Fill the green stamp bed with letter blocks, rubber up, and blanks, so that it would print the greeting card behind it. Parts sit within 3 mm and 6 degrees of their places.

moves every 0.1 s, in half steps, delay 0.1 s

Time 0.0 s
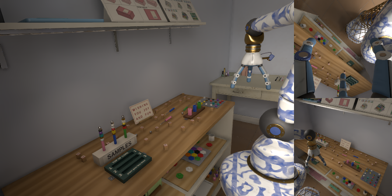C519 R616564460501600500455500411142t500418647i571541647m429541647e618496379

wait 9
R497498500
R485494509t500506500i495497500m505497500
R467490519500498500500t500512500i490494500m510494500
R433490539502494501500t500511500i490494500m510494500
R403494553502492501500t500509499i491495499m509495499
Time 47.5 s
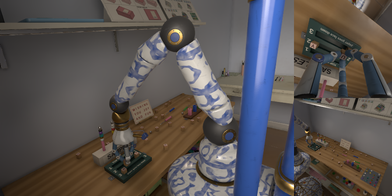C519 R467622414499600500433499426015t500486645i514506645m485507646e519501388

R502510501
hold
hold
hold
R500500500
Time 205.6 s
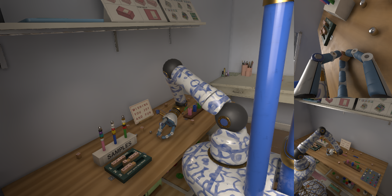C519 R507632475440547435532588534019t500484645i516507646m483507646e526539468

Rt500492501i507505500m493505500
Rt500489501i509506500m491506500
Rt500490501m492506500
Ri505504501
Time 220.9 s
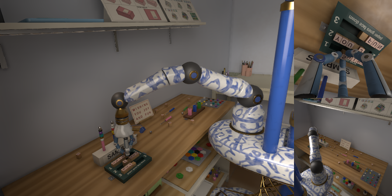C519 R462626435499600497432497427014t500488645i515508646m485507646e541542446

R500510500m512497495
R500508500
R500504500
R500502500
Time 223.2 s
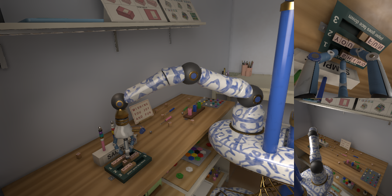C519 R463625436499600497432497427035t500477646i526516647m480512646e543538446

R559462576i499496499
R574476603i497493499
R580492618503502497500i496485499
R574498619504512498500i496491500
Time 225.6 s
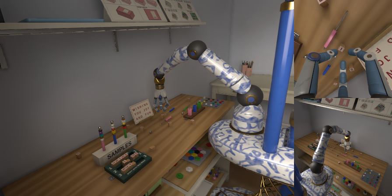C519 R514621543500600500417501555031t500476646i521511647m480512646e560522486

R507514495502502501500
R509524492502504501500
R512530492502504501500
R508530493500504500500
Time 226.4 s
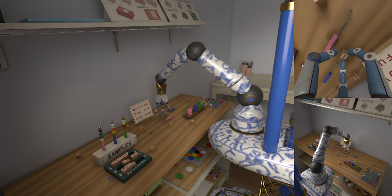C519 R516630541500600500418500558031t500476646i521511647m480512646e558523486

hold
Rt500502501i497499500m501499501
Rt500508501i492496500m506496501
Rt500512500i489494500m510494500
Rt500505499i497499499m504498499
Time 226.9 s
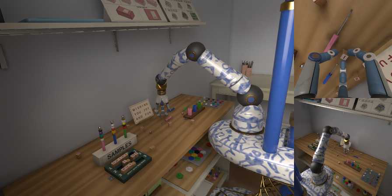C519 R516630541500600500418500558024t500481647i517509647m482510647e558523486

Rt500504498i494497497m506497497
Rt500504496i491496494m510495494
Rt500506497i488494494m511494494
hold
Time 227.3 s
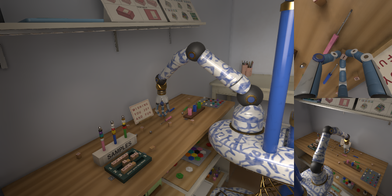C519 R516630541500600500418500558015t500487645i514507646m485507646e558523486

Ri489496495m511496495
hold
hold
R498492499
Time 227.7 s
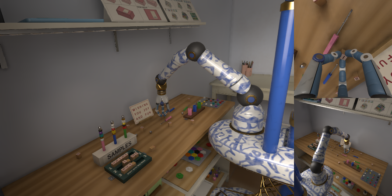C519 R516630541500600500418500558014t500487645i514506646m485507646e558523486

R497480497500498500500
R496462486500492500500
R492448468500484500500e515470469
R487450433500472500500
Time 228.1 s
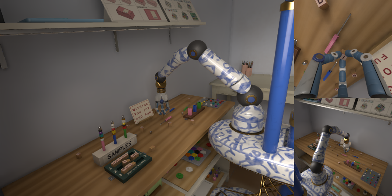C519 R515623538500600500415499553014t500487645i514506646m485507646e560520483

R479460401500462500500
R470470384502456501500
R465478377500454503500
R463486377499454502500
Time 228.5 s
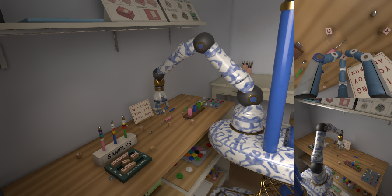C519 R509617516498600501403498525014t500487645i514506646m485507646e566512472

R459490379500452500500
R456494380500452500500
R451494379499454502500
R449496382497454500500e487510462
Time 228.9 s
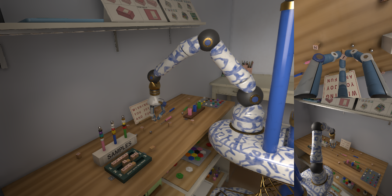C519 R500615490497600501400497492014t500487645i514506646m485507646e566510463

R445498384499454502500
R441500385499454502500
R438500386499454502500
R435504389499452502500
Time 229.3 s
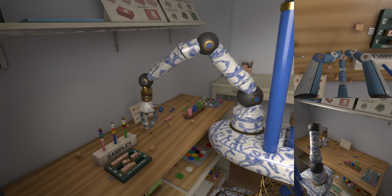C519 R487615466497600499409497459014t500487645i514506646m485507646e561515456

R431506391497452503500
R428512398497454503500
R429518407497456503500i489497495m512497495
R442530428499466502500
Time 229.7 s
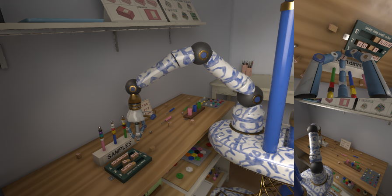C519 R472617445497600497427496431014t500487645i514506646m485507646e551526450

R461538456499478502500
R479534481
R493522497499496502500
R499510502
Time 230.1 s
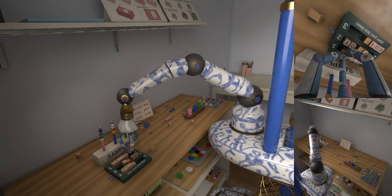C519 R467624439497600496435495424014t500487645i514506646m485507646e545534448

R499502502499500502500
hold
hold
hold
Ri489498495
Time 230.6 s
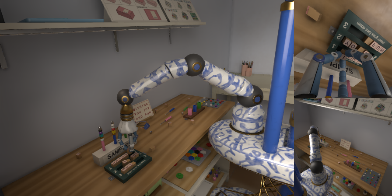C519 R467624439496600496435495424014t500487645i514506646m485507646e545534449

hold
hold
R500500500i489497495
R500502497501502498500m512497495
R498506496501504498500
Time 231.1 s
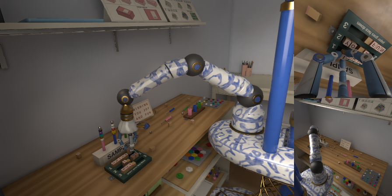C519 R467624439496600496435495424014t500487645i514507646m485507646e545534448

R495506496501506498500
R495506496
R497508497
R498510499500502500500t500503498
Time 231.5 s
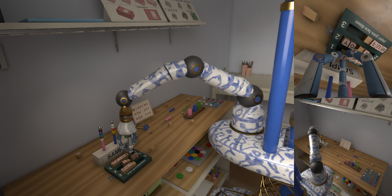C519 R466626438497600497433496426014t500488645i514507646m485508646e544536448

R500510500
R500508500
R498508499
hold
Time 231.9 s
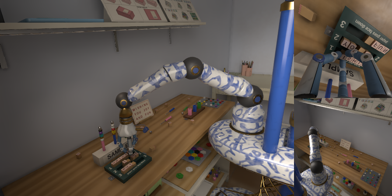C519 R466628438498600497432496427014t500487644i514507646m485508646e543537447

R500502500
hold
Rt500503499
Ri488497495
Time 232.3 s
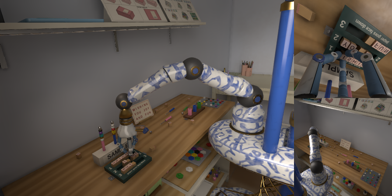C519 R465628438497600497432496427014t500487644i514507646m485508646e543537447

hold
hold
Rt500502499i494499497m506498497
Rt500500499i499500500m501500500
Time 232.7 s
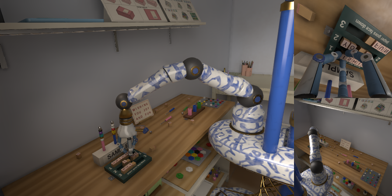C519 R465628438497600497432496427014t500487645i514507646m485508646e543537447

Rt500499500i501500500m499501500
Rt500498500i501501500m499501500
hold
Ri501501500
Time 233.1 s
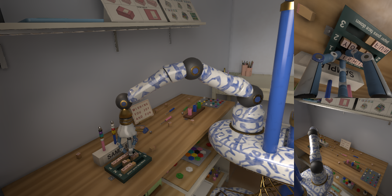C519 R465628438497600497432496427018t500486645i515507646m483509646e543537448

R501498498t500499500
R501494498m500500499
R500488500i502501500
R500482500500504500500
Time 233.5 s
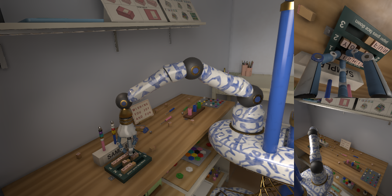C519 R465627438497600497432496427019t500485645i516508646m483509646e544537447

R503480500500508500500t500494501i505503500m495503500e508490491
R506478499500510500500t500486502i510506501m490506501
R508480499501518498500t500481502i514509501m486509501
R511486499501534498500t500480501i516510501m484510501
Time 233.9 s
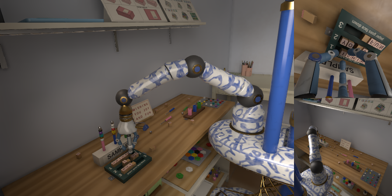C519 R466623438497600497426496433040t500472647i525513647m475514646e545534446

R515494497501546498500t500483500i514509500m486509500
R520498498501550498500m491506500
R520498498501552498500
R520498498500554497500t500498500
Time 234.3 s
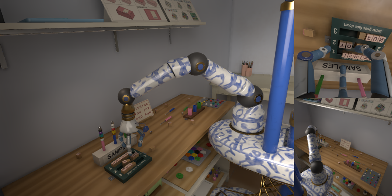C519 R470622437498600499407497462072t500456647i538522647m462522647e548531443

R518502497500552497500
R518504497500552497500
R515504497500548497500
R514504498500542497500
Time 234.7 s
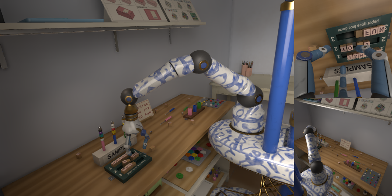C519 R474623437499600499400499499073t500455647i539522647m461522647e550529440

R510504500501532498500
R507502498501524498500
R506502499501516498500
hold
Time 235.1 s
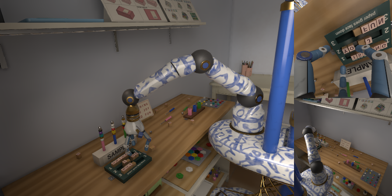C519 R475623436500600500402500518073t500455647i539522647m461522647e551529438

hold
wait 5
R500502500
R498504499
R498506499497502500500
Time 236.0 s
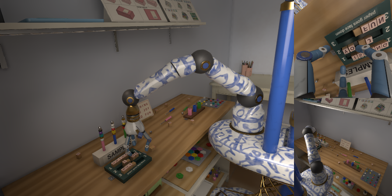C519 R475624436500600501402500518073t500455647i539522647m461522647e550530438

R498508499
R498510499500502500500
R498512499500502500500
R500510500
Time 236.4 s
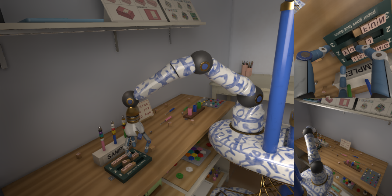C519 R475626436500600500402500520073t500455647i539522647m461522647e550531438

R502508504500502500500
R503504505
R505504507
R505504504
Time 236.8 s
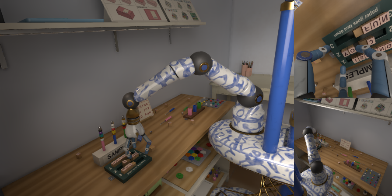C519 R475627437500600500402500521073t500455647i539522647m461522647e550530439

R502506501
R498506496
R495504493
R493502492
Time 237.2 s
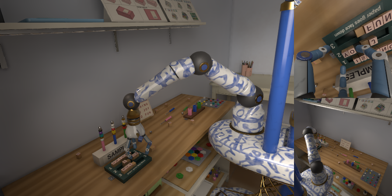C519 R475629437500600500402500521073t500455647i539522647m461522647e549531438

R492500491
R492498491
R492498491
R492500491
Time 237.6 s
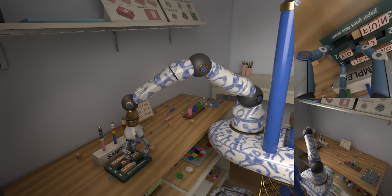C519 R474629435500600500402500521073t500455647i539522647m461522647e548533438

R492500491
R492500491
R493498492
R497498495
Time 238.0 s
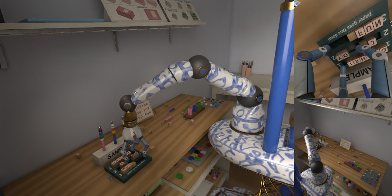C519 R472629433500600500402500521073t500455647i539522647m461522647e547535437

R498498499
hold
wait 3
R502492501t500506500i495497500m505497500
R503484503499498502500t500511500i490495500m510494500
